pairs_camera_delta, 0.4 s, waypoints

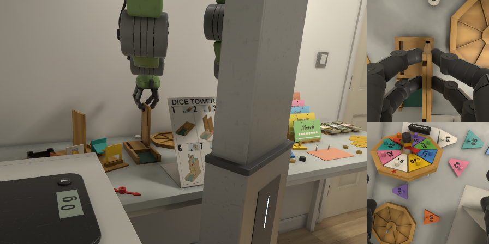R 284 -190 1318, 7 83 55, 64 38 -67, 126, tips 18 -74 147, 18 74 147, -18 74 147, -18 -74 147. L -159 -64 1255, -17 87 46, 91 -5 42, 3, tips 18 8 146, 18 -11 145, -18 -10 146, -18 9 145. Base. Camera 460, 6 -96 -26

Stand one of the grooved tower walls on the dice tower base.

R: position x=+0 y=+0 z=+0 rotation rx=+0.1 ry=+0.0 rz=+0.0 index index_x=+0 index_y=+0 index_z=+0 middle middle_x=+0 middle_y=+0 middle_z=+0 | L: position x=-2 y=+2 z=+3 rotation rx=-0.1 ry=+0.0 rz=+0.0 grip=-3 thumb thumb_x=+0 thumb_y=-33 thumb_z=-23 index index_x=+0 index_y=+45 index_z=-35 middle middle_x=+0 middle_y=+44 middle_z=-35 ring ring_x=+0 ring_y=-42 ring_z=-32
